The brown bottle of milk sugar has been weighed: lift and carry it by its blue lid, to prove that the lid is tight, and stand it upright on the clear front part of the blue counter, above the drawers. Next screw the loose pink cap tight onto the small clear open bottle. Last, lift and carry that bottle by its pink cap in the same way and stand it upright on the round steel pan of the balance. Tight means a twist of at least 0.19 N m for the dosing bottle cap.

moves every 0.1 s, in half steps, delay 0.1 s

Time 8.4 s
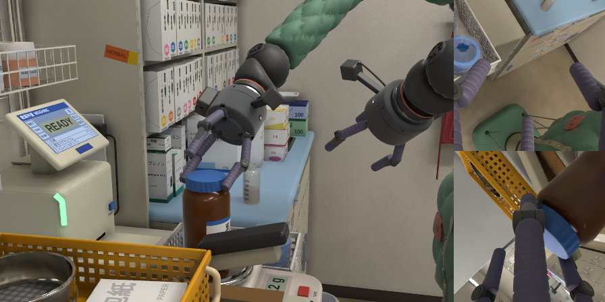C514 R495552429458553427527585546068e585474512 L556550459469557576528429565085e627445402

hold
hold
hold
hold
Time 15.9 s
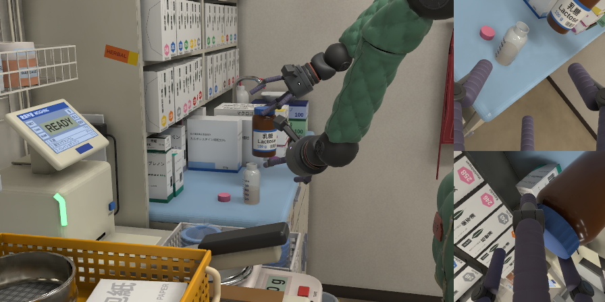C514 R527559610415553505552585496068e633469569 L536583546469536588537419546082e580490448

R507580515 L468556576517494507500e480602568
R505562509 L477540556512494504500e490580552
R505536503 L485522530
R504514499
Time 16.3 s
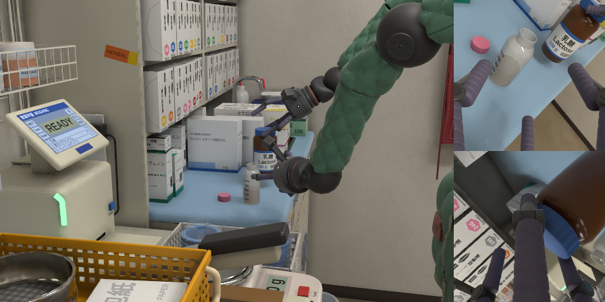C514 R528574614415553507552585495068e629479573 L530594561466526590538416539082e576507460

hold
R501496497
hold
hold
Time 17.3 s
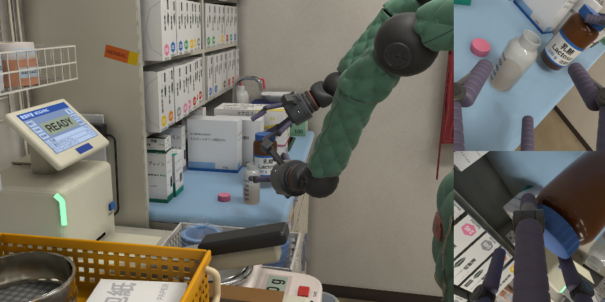C514 R528576614415553507553585495068e629481574 L529595562464525590538416538082e576509462

hold
hold
hold
hold
hold
R503496497
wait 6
R501506497 L495512510508498504500
R501518497 L487526523515496506500
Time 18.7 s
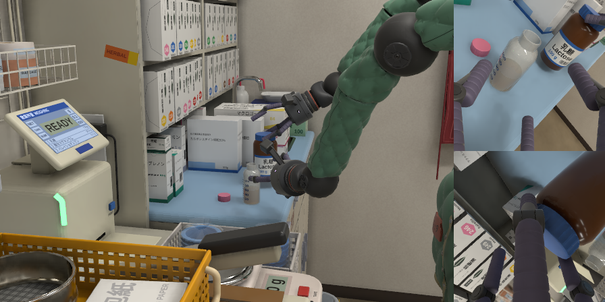C514 R528576613415553507552585495068e629481573 L529595562464525590538416538082e576509462

R501528497e487520513 L479542539520496508500
R499528498 L474544549522494510500
R501518497 L473534553517496507500
L477520552510496505490
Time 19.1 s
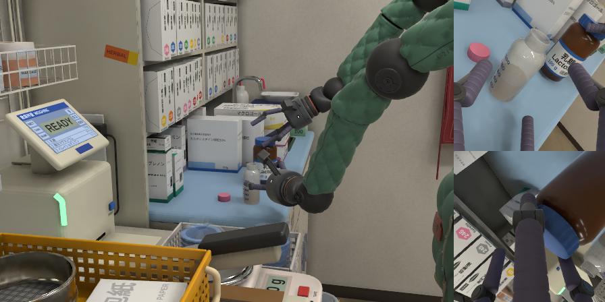C514 R528581613415553507552585495068e627483575 L526601568462515591541414531082e574521467

L478506549
L482502542
L488500527
L494498513
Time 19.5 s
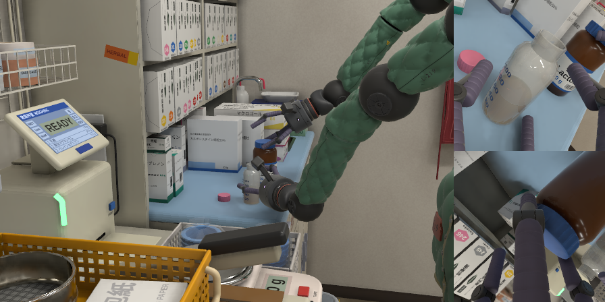C514 R528582613415553507552585495068e627484575 L522605577460510591543414528077e574530474

hold
hold
hold
hold
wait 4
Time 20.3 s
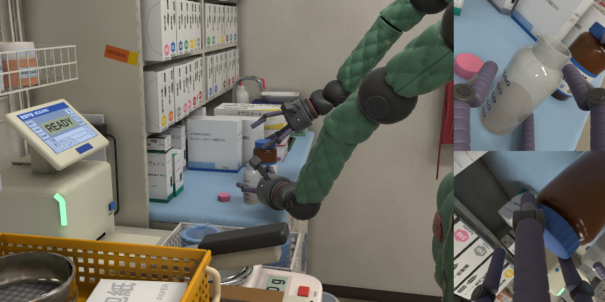C514 R528582613415553507552585495068e627484575 L521605579460510591543414528072e574531475

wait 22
R503498497500500500518 L502500499500500500497
L502504499
L502504499
R501496497 L501502497
R505488496 L501500497
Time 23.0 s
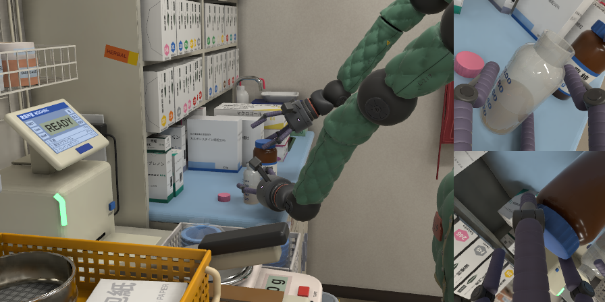C514 R528582613415553507552585495073e627484575 L521606579460510591542414528069e574532475

R508474497503498501500 L501498497500500500488
R516460497511494501500
R518450496522486497500
R515442489540474487500
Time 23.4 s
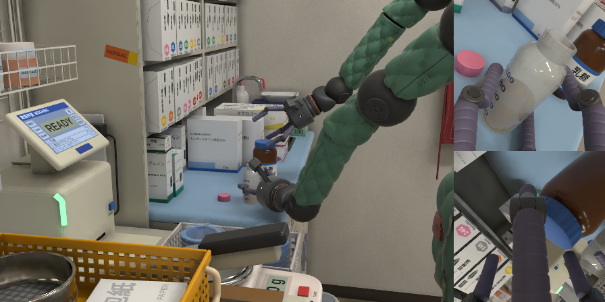C514 R529578613415552507552585499086e628482574 L521607579460510591542414528061e574532475

R506442479554464478494
R491452472565452466500
R478470465567446461491 L503496497
R473484469561448461500 L504494494
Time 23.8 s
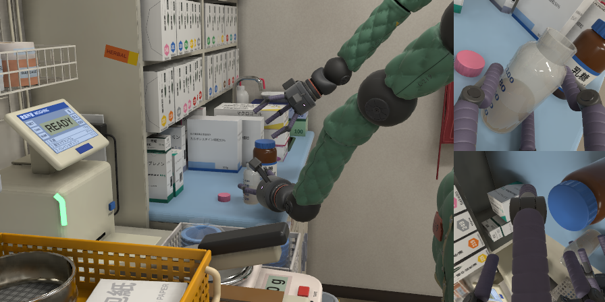C514 R530570610422562506560571537086e631474570 L521606579460510591542414528061e574533475

R474494473550452467500 L505490490
R477496476543456471500 L506486485
R482498477538456475497 L507486483
R482496478535458478500 L509490482
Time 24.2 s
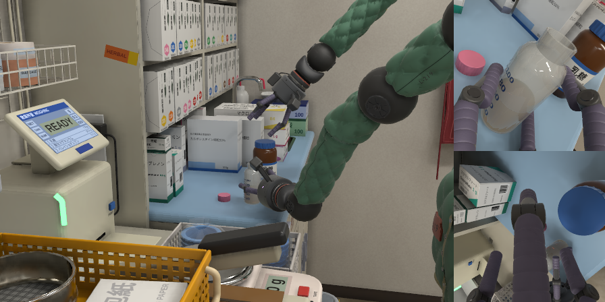C514 R525569605434575506555543572076e625466572 L521605578460510591542414528061e574531475

R485496482531460479500 L509496482
R485496482527462480500 L507496483
R486496484527462480500 L509498482
R483496480532452475497 L509500482
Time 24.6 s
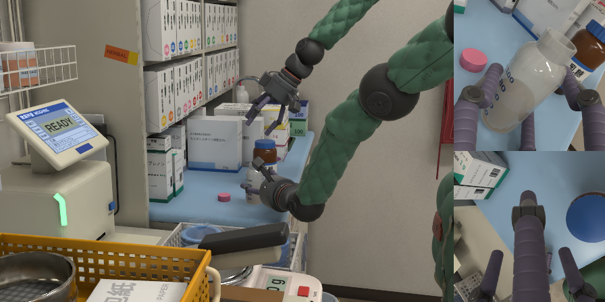C514 R522570602442582505540522589074e619462574 L523605575460510591542414528061e574529473

R477496474542430467500 L509502482
R468498468548406459497 L506504485
R465504463548390455500 L505504490
R462508462544382454497
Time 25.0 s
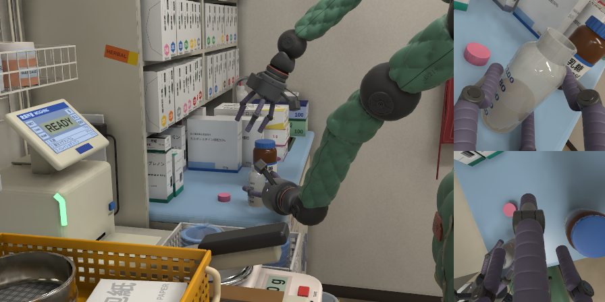C514 R517570598458590504499495600068e613463573 L524606573460510591542414528061e574529471

R461514458538378456500 L503498497
R460520456529376459497
R460530456520376460500
R463542458515374463500
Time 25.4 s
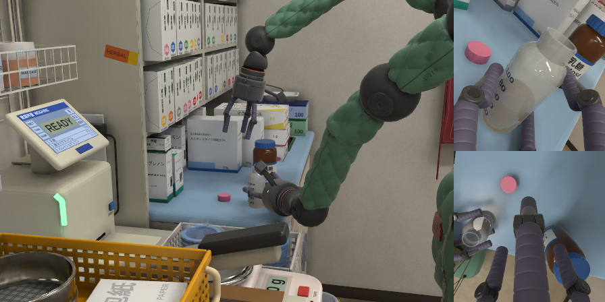C514 R510573591481598502431485570062e599470570 L524607572460510591542414528061e574530471

R467554463510374472500
R472562467506376479500
R479568475504378486500
R483570480502380493500
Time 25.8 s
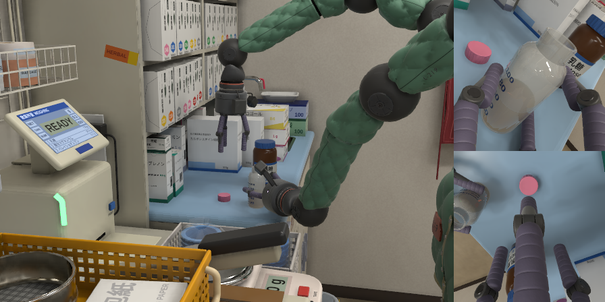C514 R504583585498600500400498504062e584483566 L524607572460510591542414528061e574529471

R486570484501386497500
R489566485500392500500
R491560486501398502500
R492548490501404502500
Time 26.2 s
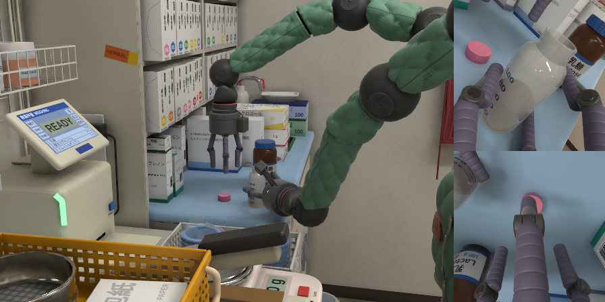C514 R502595583501600500420500440062e578493565 L524607572460510591542414528061e574529471

R496534493501412502500
R498522494501430502500
R499510496501458502500
R501502497
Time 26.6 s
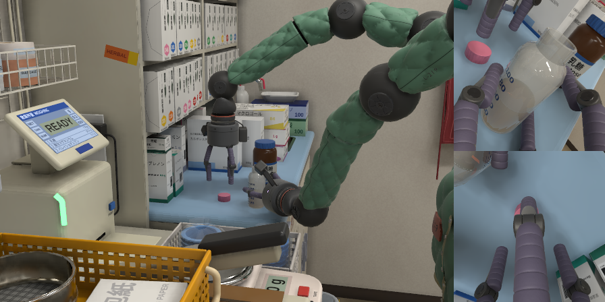C514 R500602582500600500457500410062e576498565 L524607572460510591542414528061e574529471

R501498497500494500500
hold
hold
R502512499
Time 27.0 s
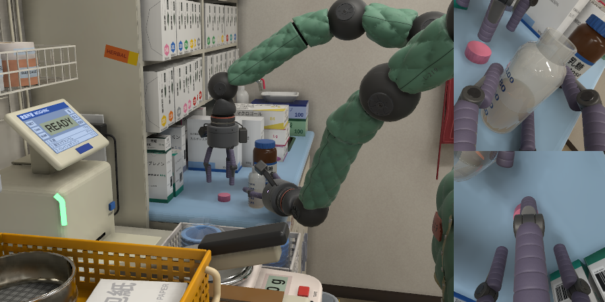C514 R500602582500600500462500408062e576499565 L524607572460510591542414528061e574529471

R504528501
R505542503
R503546503
R503544503
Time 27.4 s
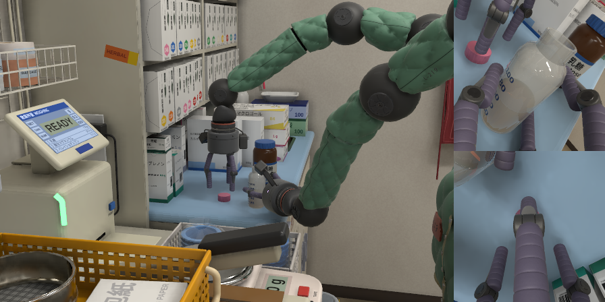C514 R500608582500600500462500408062e575502565 L524607572460510591542414528061e574529471

R503540501502502499500
R503524501
hold
hold
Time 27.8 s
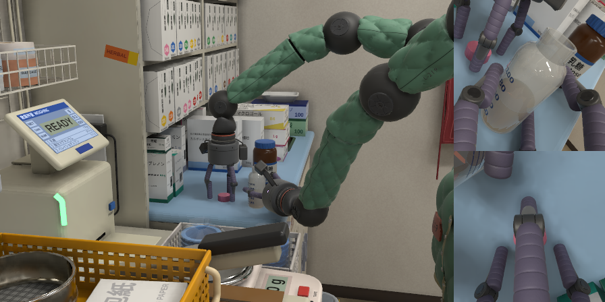C514 R501614583500600500461500408062e574507565 L524607572460510591542414528061e574529471

R501496497500500500460
R501496497500500500460
R501496497500500500460
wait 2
R503496497500500500460
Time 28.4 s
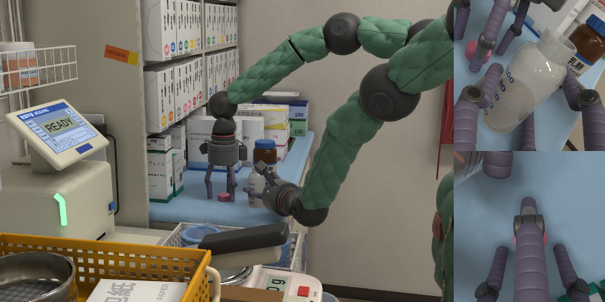C514 R501615583500600500461500408057e574507565 L524607572460510591542414528061e574529471

R503496497500500500460
R501496497500500500490
R501492497500500500490
R501478497500500500490
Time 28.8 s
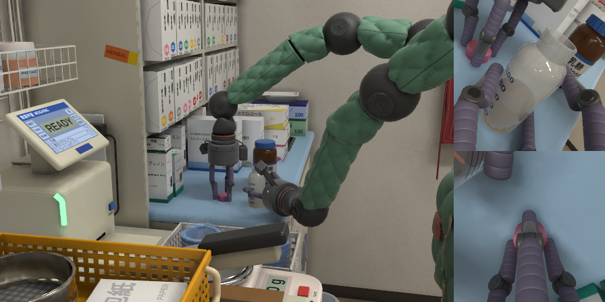C514 R501615583500600500461500408033e574507565 L524607572460510591542414528061e574529471

R501456497
R502428499
R503406497
R503394497
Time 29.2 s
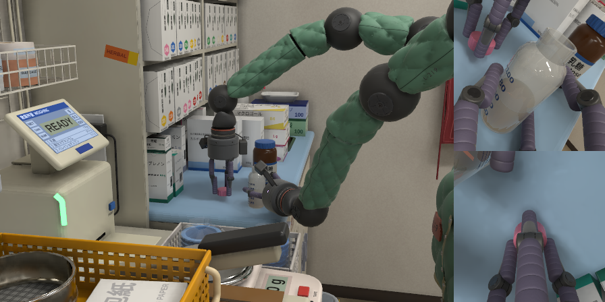C514 R501609583500600500461500408033e575503565 L524607572460510591542414528061e574529471

R504390494
R516392491
R532400481
R553422468
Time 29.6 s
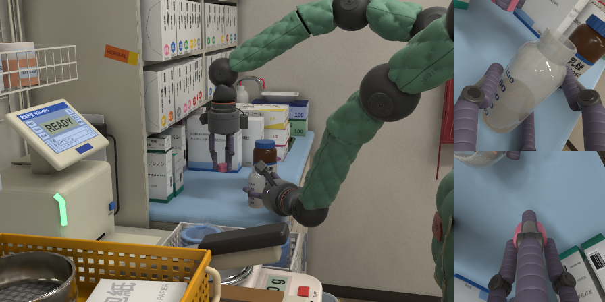C514 R501591583500600500461500408033e579492564 L524607572460510591542414528061e574529471

R572448457
R581476452
R583492451
R570502458
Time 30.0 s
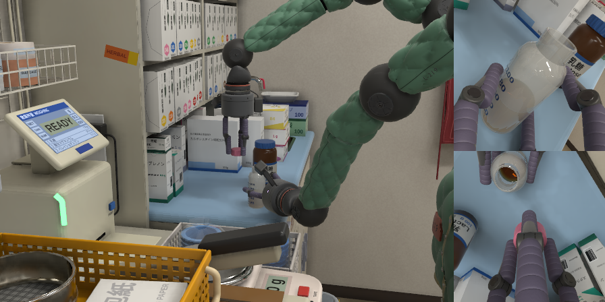C514 R512581577500600500461500408033e588477564 L524607572460510591542414528061e574530471

R554504467
R534500480
hold
hold
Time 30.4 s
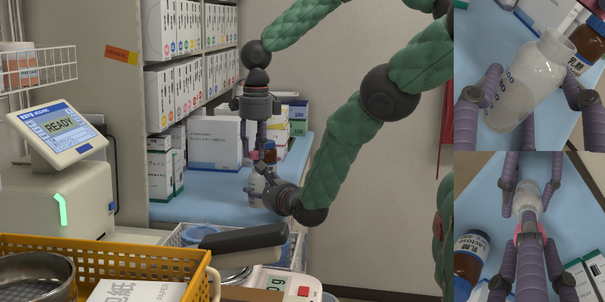C514 R522582571500600500461500408033e593471563 L524607572460510591542414528061e574530471

R501498497
hold
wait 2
R501508497
R503520497
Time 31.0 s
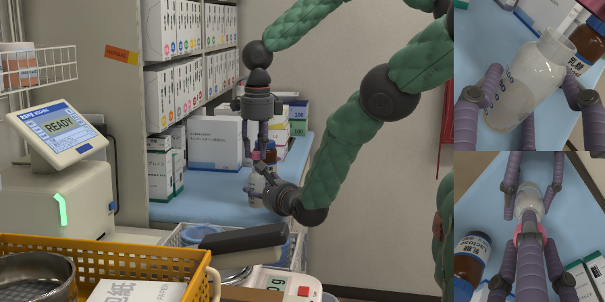C514 R522582571501600500461500408033e594471563 L524607572460510591542414528061e574529471

R503526497
R501524497
R501520497
R501516497
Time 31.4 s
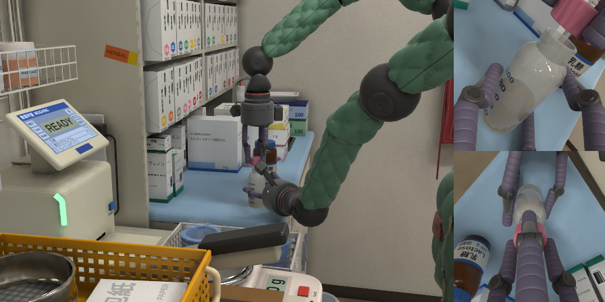C514 R522586571501600500461500408033e592473564 L524607572460510591542414528061e574529471

R501510497
hold
hold
hold
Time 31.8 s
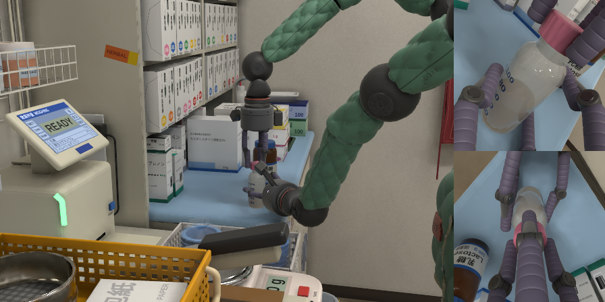C514 R522589571501600500461500408033e591474564 L524607572460510591542414528061e574529471

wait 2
R503504497
R503510497501504502500
R503510497500526500500
R501502497500556500500
R501500497500590500500
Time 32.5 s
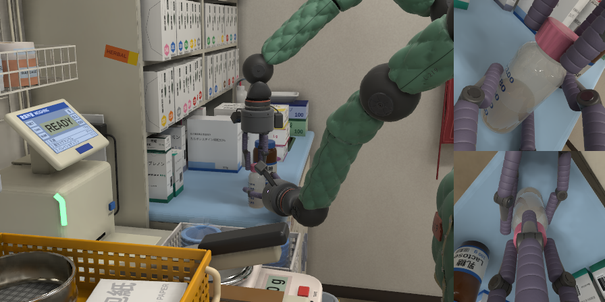C514 R522590571500600500457500410033e591475564 L524607572460510591542414528061e574530471

R501500497500616500500
R501500497500630500500
R501500497500636500500
R501500497501638502500
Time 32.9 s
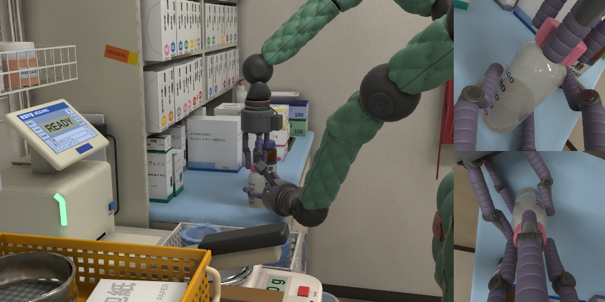C514 R522590571500600500414500450033e591475564 L524607572460510591542414528061e574530471

R502500499501638502500
R502500499500638500500
R502500499500638500500
R501500497502638499500
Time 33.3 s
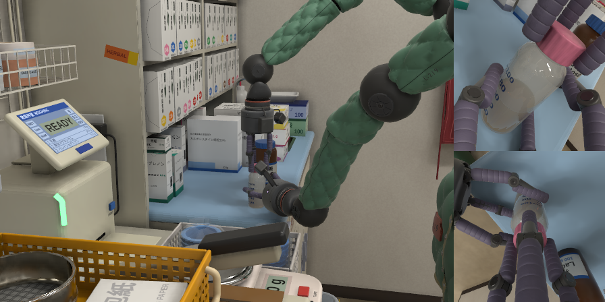C514 R522590571500600500404500528033e591475564 L524607572460510591542414528061e574530471

R503498497502638499500
R503498497502638499500
R503498497501638502500
R503498497500636500500
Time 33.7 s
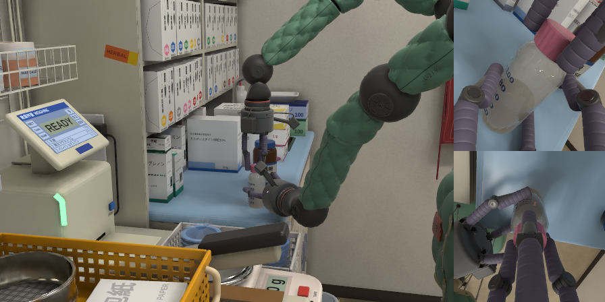C514 R522591571500600500454500589033e592476563 L524607572460510591542414528061e574530471

R501498497500636500500
R501498497500636500500
R501498497500638500500
R503498497500638500500
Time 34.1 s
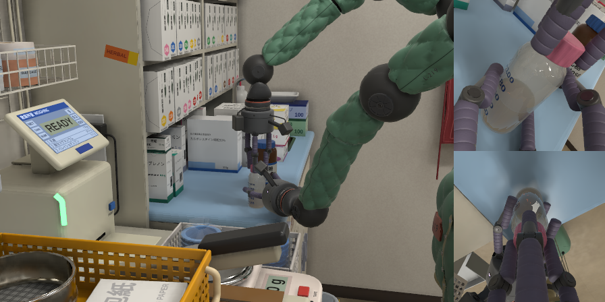C514 R522591571500600500533500594033e592476563 L524607572460510591542414528061e574530471

R501496497500636500500
R501496497500636500500
R501496497500636500500
R501496497500636500500
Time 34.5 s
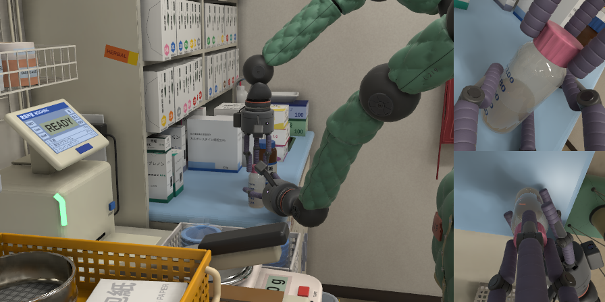C514 R522591571500600500591500541033e592477563 L524607572460510591542414528061e574530471

R501496497500632500500
R501496497500614500500
R501496497500590500500 L501496497500500500500
R501496497500556500500
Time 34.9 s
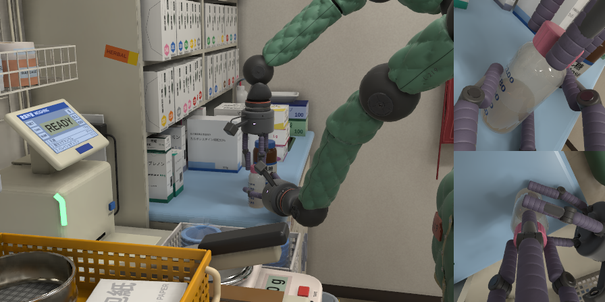C514 R522591571500600500594500467033e593478562 L524607572461510591542414528061e573529471

hold
L499496498500496500505
hold
L501496497
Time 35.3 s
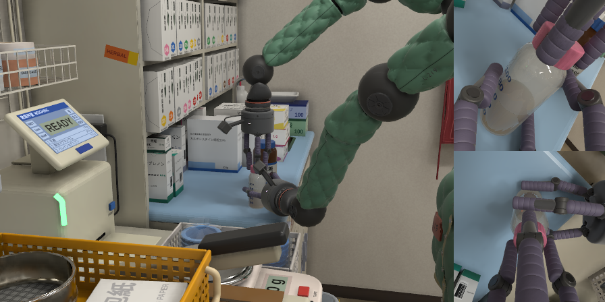C514 R522591570500600500585500447033e593478562 L524606572462511592543414527062e573529471

hold
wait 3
R501496497502506499529
hold
hold
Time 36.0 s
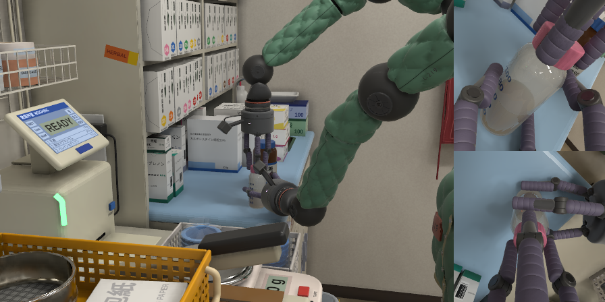C514 R522591570501600500584499446033e593478562 L524606573462511592542414528062e573529471

L501496497501496502500
L501496497
R501496497
R501492497502496506500 L501496497500500500510
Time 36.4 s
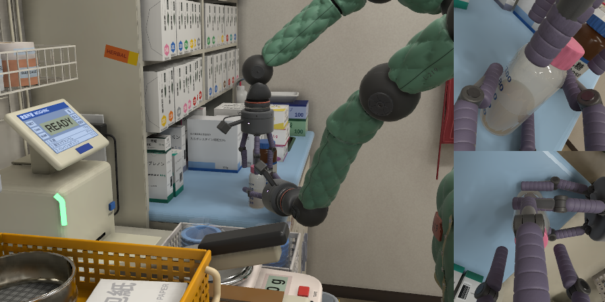C514 R522591571501600500583500444062e593478562 L524607572460510591542414528062e574529471

R499484498503492514500 L501496497500500500508
R499476498504484524500 L507496489
R500470500508476535500 L512494473
R502470499509468546500 L520490453
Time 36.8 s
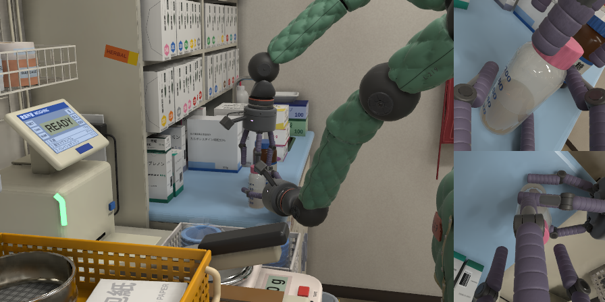C514 R522589571491600502586508449062e596475562 L524606572460510591542414528070e574529471

R504474499511464553500 L528486438
R506482498512462555500 L533478428500500500503
R508490497513460557500 L534466424
R508494499513460557500 L529460429502500499504
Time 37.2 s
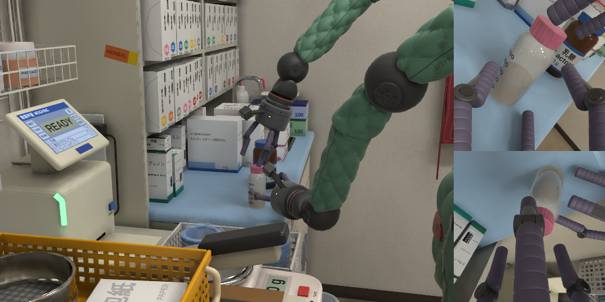C514 R522585571461592503587538470062e607468563 L529604561460511591542414529070e574524465

R509496497511460558500 L525462441
R509498497511462558500e540530520 L518474460
R511500496511462558500e532542525
R507502496511464553500
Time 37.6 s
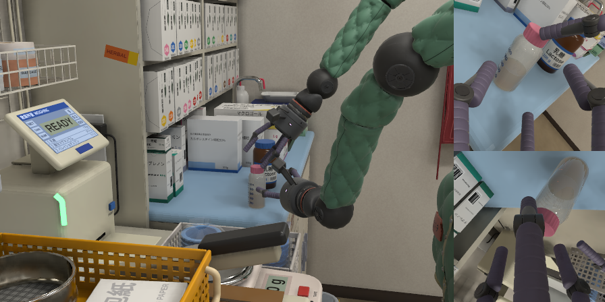C514 R523585571433574496574567493062e616469567 L533599552460510591542414528074e575517457

R504504492509468547500
R494508494508476535500
R483514493503486522500 L501494497
R480514492
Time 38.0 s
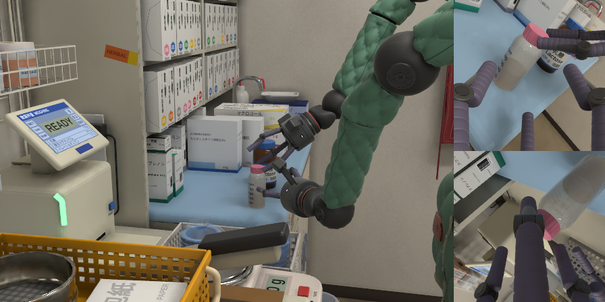C514 R523587571418555486554583509062e618477571 L533599552460510591542414528074e575516457

hold
hold
hold
hold
R499498498 L511488482496502499500
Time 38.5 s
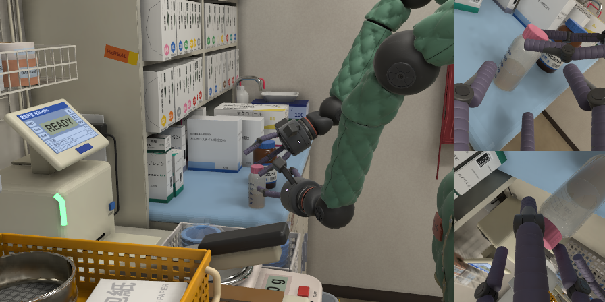C514 R521589570416553485552585509062e616481572 L533599552460510591542414528074e575516457

R499498496500502500460 L523478461491502497500
R501498496502502499460 L537464433484502495500
R503496495502502499460 L548454415479504492500
L556448401476504491500
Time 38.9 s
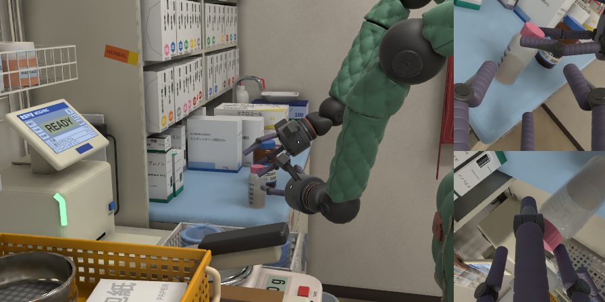C514 R521589570416553486552585509062e616481572 L536596547461515591541414532074e576510452

R501496497500500500500 L560444394473506490500
R502498499500500500460 L558446388473504490500
R502494499500500500460 L552446384475504489503
R501476497 L544450380476502491500
